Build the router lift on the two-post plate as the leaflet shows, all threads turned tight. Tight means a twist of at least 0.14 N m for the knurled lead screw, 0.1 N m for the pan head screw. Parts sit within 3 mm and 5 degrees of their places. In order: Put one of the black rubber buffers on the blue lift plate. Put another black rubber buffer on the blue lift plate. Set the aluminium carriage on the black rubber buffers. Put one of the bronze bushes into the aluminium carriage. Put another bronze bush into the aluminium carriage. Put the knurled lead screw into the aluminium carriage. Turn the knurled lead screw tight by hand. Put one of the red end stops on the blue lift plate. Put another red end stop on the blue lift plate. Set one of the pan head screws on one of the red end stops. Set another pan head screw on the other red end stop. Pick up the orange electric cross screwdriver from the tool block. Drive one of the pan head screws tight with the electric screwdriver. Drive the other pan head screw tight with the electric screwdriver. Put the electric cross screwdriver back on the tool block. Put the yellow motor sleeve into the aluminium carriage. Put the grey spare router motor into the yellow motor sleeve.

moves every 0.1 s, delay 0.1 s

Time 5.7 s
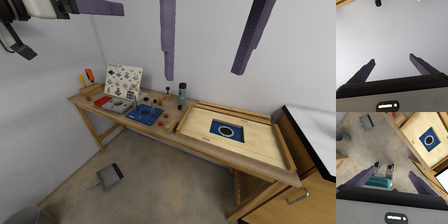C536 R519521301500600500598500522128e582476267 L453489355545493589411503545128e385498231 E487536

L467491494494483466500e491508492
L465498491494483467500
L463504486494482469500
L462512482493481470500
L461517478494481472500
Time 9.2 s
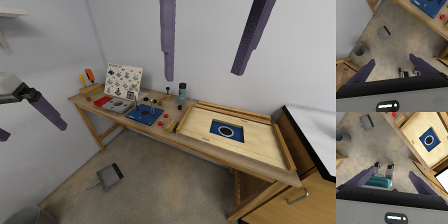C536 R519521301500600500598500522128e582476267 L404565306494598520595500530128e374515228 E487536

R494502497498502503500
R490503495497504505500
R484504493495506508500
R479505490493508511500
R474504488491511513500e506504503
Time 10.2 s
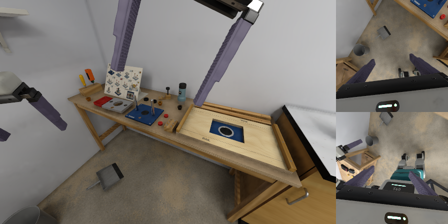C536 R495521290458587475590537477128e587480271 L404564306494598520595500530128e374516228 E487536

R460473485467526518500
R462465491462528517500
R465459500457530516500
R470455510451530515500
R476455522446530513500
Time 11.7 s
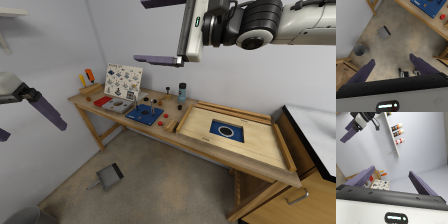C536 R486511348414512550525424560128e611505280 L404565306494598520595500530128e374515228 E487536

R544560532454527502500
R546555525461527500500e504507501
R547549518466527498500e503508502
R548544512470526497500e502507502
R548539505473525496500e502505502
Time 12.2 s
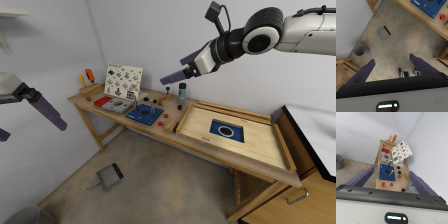C536 R508538360441550563560475576128e613509280 L404564306494598520595500530128e374515228 E487536

R547535499475524496500e501504502
R545531492476522496500e501505502
R542528488478521495500e501504502
R539524484480519495500e499502502
R536520482481517495500e500502501
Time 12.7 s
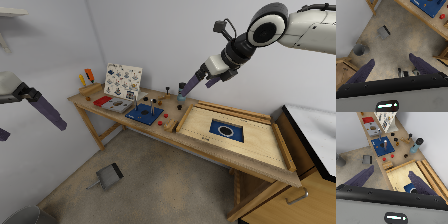C536 R535557355473582550588500547128e615513281 L404565306494598520595500530128e374515228 E487536

R532516481483516495500e500503502
R529513481485514495500e500503502
R525510481487512495500e500502501
R521507482489511496500e500502501
R518505484490509496500e500502501
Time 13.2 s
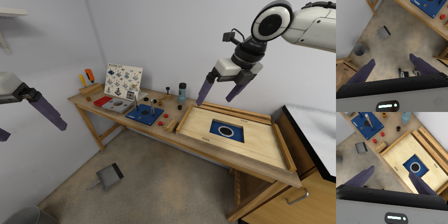C536 R549563346490594532597503524128e616514281 L404565306494598520595500530128e374515228 E487536

R515504487492507497500
R511503490494505497500
R508502493496504498500
R504501496497502499500
hold
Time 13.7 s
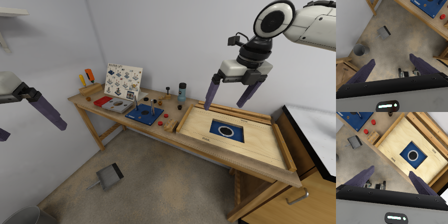C536 R556564340497598521599500513128e616515281 L404564306494598520595500530128e374515228 E487536

hold
B501500501
B507500507
B518500519
B531501532
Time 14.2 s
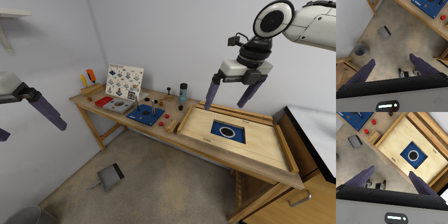C536 R555564340497598521599500513128e616515280 L404564306494598520595500530128e374516229 E487536

R498501503 L498502502 B543502544
L498502501 B553502553
B559503559
R499501501 B561504562
L499500500 B561504563
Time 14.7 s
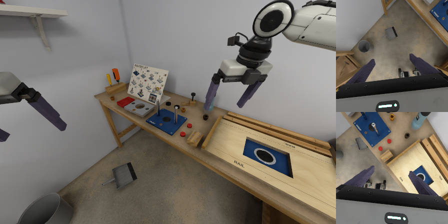C536 R555565340497598520599500513128e615515281 L404564306494598520595500530128e373516228 E487536

B558503561
B553503555
B545502546
B534501535
R501499498 B522501523
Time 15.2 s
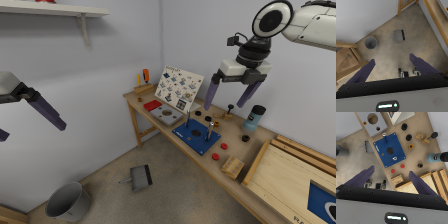C536 R555565340497598520599500513128e617515278 L404565306494598520595500530128e375516227 E487536

R502498498501500500500 L502499498 B510500509
R502498498 L502499499 B506500495
B513500482
B525499468
R500502503 L499502504 B537498456
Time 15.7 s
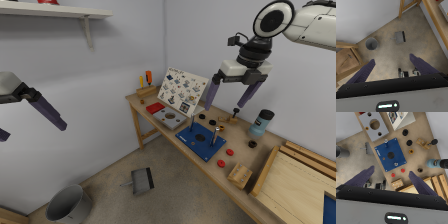C536 R556564340497598521599500513128e615515283 L404564306494598520595500530128e374516226 E487536

L501502504 B547498445
R502501501 B554497437
B558496431
B560496428
R501501500 B561496426
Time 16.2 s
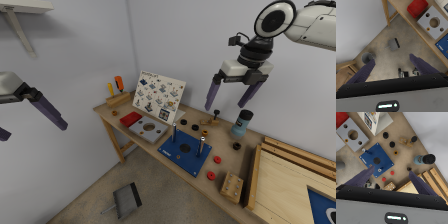C536 R556564340497598521599500513128e616515281 L404565307494598520595500530128e374515229 E487536

B559496428
B555496433
B549497440
R500499499 B542498449
B533499460
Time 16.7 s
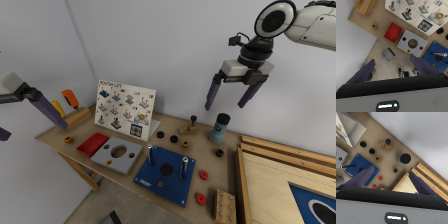C536 R556565339497598521599500513128e616515281 L404565306494598519595500530128e374515228 E487536

R499499499 B523499473
L499499498 B511500486
R499499499 L499499497
hold
hold
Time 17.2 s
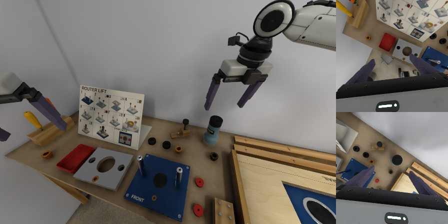C536 R556564340497598521599500513128e616515282 L404565306494598520595500530128e374515229 E487536

hold
hold
hold
hold
E505508
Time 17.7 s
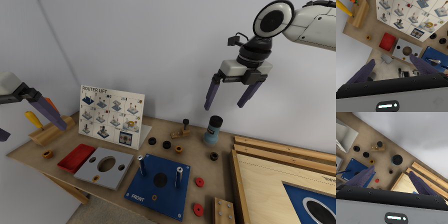C536 R556564340497598521599500513128e616515282 L404564306494598520595500530128e374516228 E487536

E516526
E526543
E527544
hold
hold
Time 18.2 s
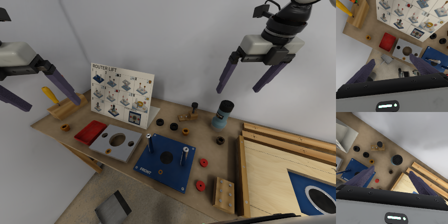C546 R567560335500598521600500503128e621511270 L413560317496598520598500520128e375512243 E494546

hold
hold
hold
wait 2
R494504502500498500460
R486510504500495500460
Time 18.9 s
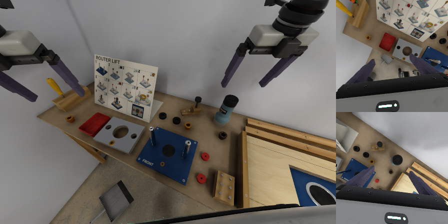C547 R567561335499598521600500503128e621510270 L414560318496598520598500519128e375511245 E494547

R475518508501492500460
R465524512501489500500
R460527513501486500460
R458528513501486501474e479501523
R457529513501486501500e477502523
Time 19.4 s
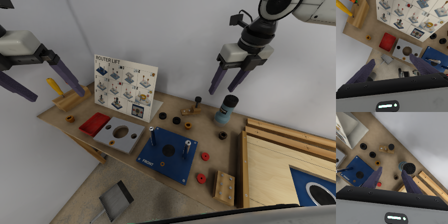C547 R551572340496598521598499521064e615511278 L414560318496598520598500519128e375511244 E494547

R457530513501486501500e475506524
R458530514501486501500e474509524
R458529514502485501500e472510523
R458529513502485501500
R458529513501486501500
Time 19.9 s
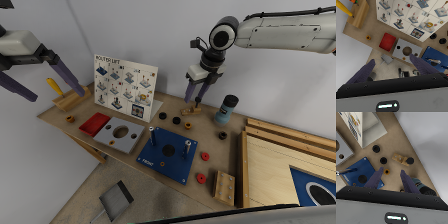C547 R528588347489597520588500547064e600514292 L414560318496598520598500519128e375511245 E494547

R458529514501486501500
R457529513501486501500
R458529513501486501500e465517515
R459529513502486501500
R462531512502487501500
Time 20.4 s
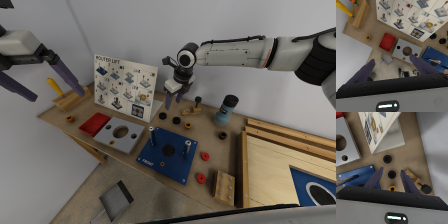C547 R505605354483597517573500569064e581524302 L414560318496598521598500519128e375511244 E494547

R468532510501489501500
R481526507501494501500
R492518503501498501500
R499509501
hold
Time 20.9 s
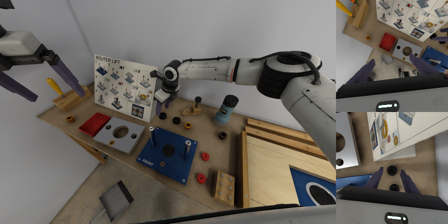C547 R493619358480597516563500578064e567536306 L414560318496598520598500519128e375511245 E494547

hold
hold
hold
R500504501
R501510501500500499500
R501517501
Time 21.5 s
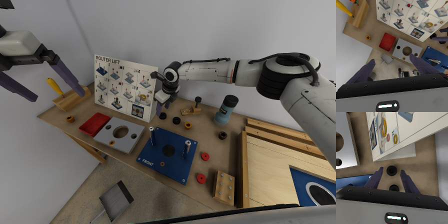C547 R493620358480597516563500578064e567536306 L414560318496598520598500519128e375511245 E494547

R500521502e496509500
R500519501e496507500
R500512500
R500505500
hold
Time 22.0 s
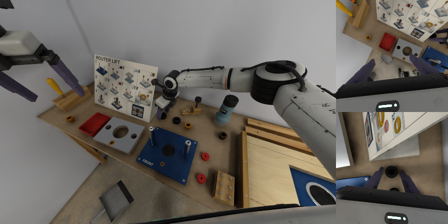C547 R493628358480597516563500578064e565540306 L414560318496598520598500519128e375511244 E494547

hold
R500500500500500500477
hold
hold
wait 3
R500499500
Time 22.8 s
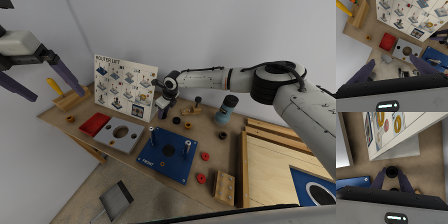C547 R493628358480597516563500578043e565540306 L414560318496598520598500519128e375511245 E494547

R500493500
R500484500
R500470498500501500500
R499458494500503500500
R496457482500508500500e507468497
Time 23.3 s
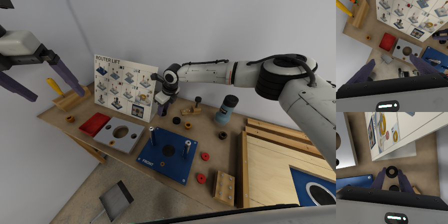C547 R493619358480597517564500577043e567537306 L414560318496598520598500519128e375511244 E494547

R494462470500514500500
R493466462500518500500
R493469460499520500500
R493470460499520500500e495469492
R492470459499520500500
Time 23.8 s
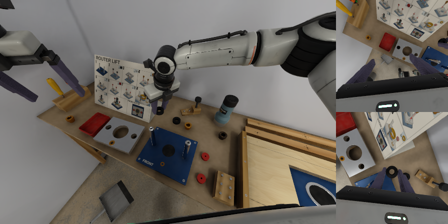C547 R490599340486596522584499555043e570520303 L414560318496598520598500519128e375511245 E494547

R492471458499520500500
R492474457499521500500
R492483457499521500500e482476490
R493494460499520500500e480481491
R496506473499513500500
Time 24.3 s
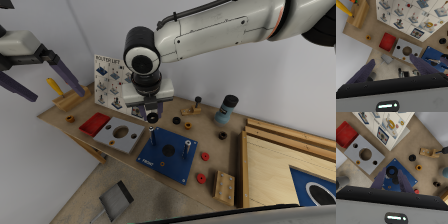C547 R485586315496596526599500515043e561502297 L414560318496598520598500519128e375511245 E494547

R498513489499505500500
R500510498
hold
R500500500
hold
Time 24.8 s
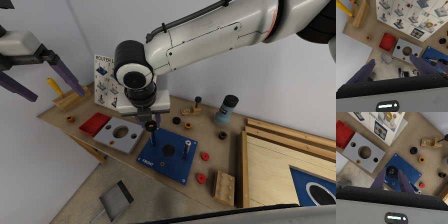C547 R485590312498597526599500511043e559503297 L414560318496598520598500519128e375511245 E494547

hold
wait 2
R499500500
R499501500
R499502500
R499503500
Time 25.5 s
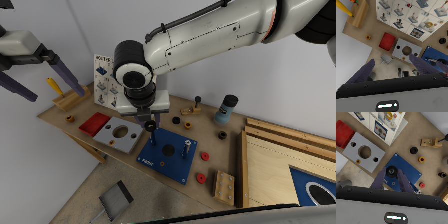C547 R485590312497597525599500511043e558503298 L414560318496598520598500519128e375511244 E494547

R500504500
R500504500
R500504500
R500504500
R500504500
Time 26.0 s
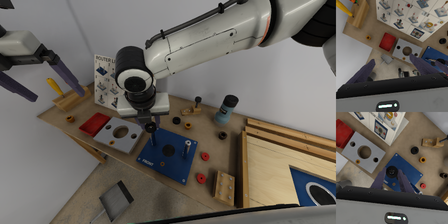C547 R485592312497597525599500511043e558504298 L414560318496598520598500519128e375511244 E494547

R500504500
R500503500
hold
hold
hold
R500504500
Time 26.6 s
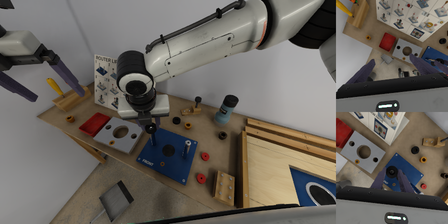C547 R485594312497597525599500511043e558505298 L414560318496598520598500519128e375511244 E494547

R500510500
R500518499
R500525500
R500530500e492511504
R500533500
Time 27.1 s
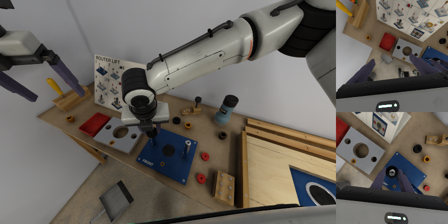C547 R485603312498597525599500511044e556509300 L414560318496598520598500519128e375511245 E494547

R500534500
R500533500
R500531500
R500527500
R500520500
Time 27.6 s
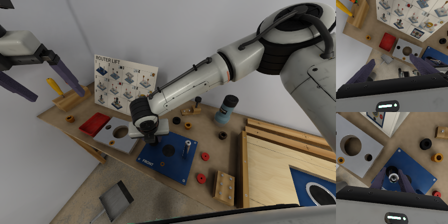C547 R485621312498597525599500511044e552518303 L414560318496598520598500519128e375511244 E494547

R500512500e495504500
R500505500
hold
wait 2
R500500500500500500520
hold
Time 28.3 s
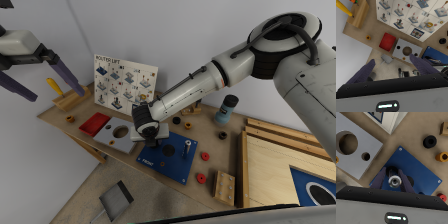C547 R485625312497597525599500511044e550520303 L414560318496598520598500519128e375511244 E494547

hold
hold
hold
hold
R500499500
R500493500
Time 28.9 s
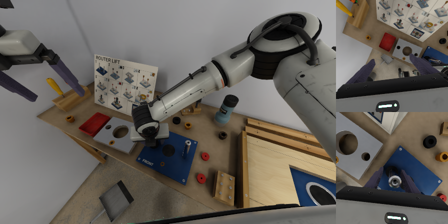C547 R485625312497597525599500511064e550520303 L414560318496598520598500519128e375511245 E494547

R500484500
R501471501
R501461501
R502454502
R503452503e513473491
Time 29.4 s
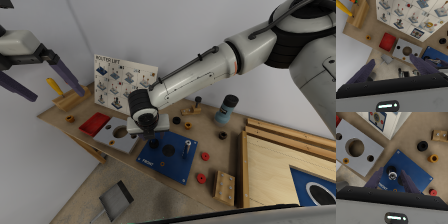C547 R485611312497597526599500511064e554514302 L414560318496598520598500519128e375511245 E494547

R504452506499500500500
R507456510498501500500
R516474520495501499500
R525494530493500499500
R527512534493500499500
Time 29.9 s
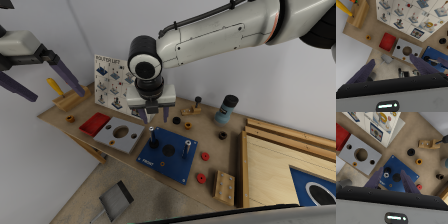C547 R490590319498598521599500511064e563505299 L414560318496598521598500519128e375511245 E494547

R526522534494500499500
R525527532494500499500
R525528531494500499500e509521506
R525529530495500499500e506520505
R524529530495500499500e503522505
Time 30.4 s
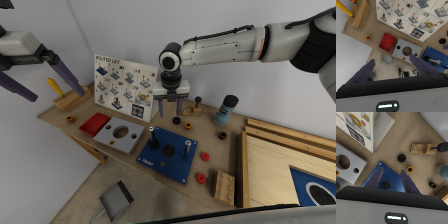C547 R505603337499600508599500511064e572517302 L414560318496598521598500519128e375511244 E494547

R522530528495501499500
R518530523496500500500
R511525514498500500500
R504518506
R500509501
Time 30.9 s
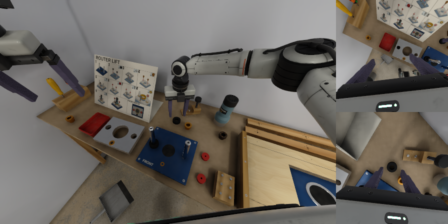C547 R514618348500600500599500510064e572529305 L414560318496598520598500519128e375511244 E494547

hold
R500500500
hold
hold
R500504500
R500509500
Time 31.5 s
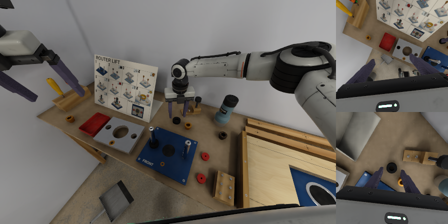C547 R514620349500600501599500510064e572531305 L414560318496598520598500519128e375511245 E494547

R500517500
R500521500
R500518500
R499512500e496505501
Re496500501
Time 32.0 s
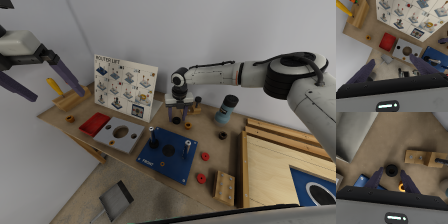C547 R514629349500600500599500510064e570536306 L414560318496598520598500519128e375511244 E494547

R500501500
hold
hold
R500500500499500500477
hold
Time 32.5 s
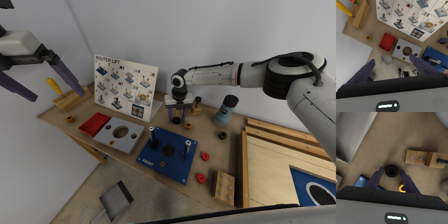C547 R514629349500600500599500510064e570535306 L414560318496598520598500519128e375511245 E494547

hold
hold
hold
hold
R500499500
R500492500
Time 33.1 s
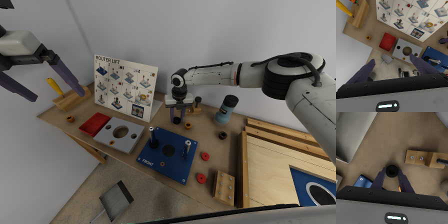C547 R514629349500600500599500510043e570536306 L414560318496598520598500519128e375511245 E494547

R500483500
R500468498
R501457492
R503457478e517469493
R504463464
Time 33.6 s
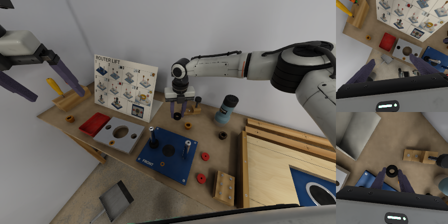C547 R514616347500600500599500510043e573529305 L414560318496598520598500519128e375511244 E494547

R505468456
R505470454
R505471453e519477487
R505471453e517477486
R505471452e515480486
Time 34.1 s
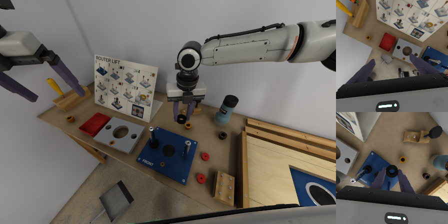C547 R517598324500600501599500510043e585514298 L414560318496598520598500519128e375511244 E494547

R505474452e514482486
R505483452e511486488
R504493455e508490491
R503505471
R501512488
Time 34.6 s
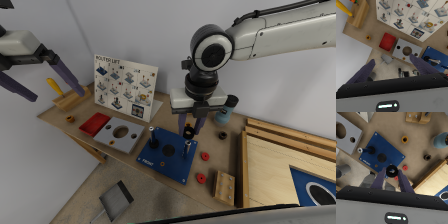C547 R519587299500600501599500510043e593505291 L414560318496598520598500519128e375511245 E494547

R500510496
R499504499499499500500
hold
hold
hold
